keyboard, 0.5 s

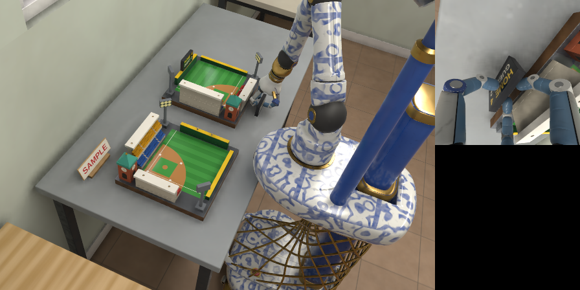R 295 1079 1208, -22 97 10, -90 -24 37, 32, tips 0 -24 133, 21 12 133, -21 12 133. Base. Camera 1934, 9 74 66, 99 -12 0

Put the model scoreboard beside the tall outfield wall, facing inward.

> f6
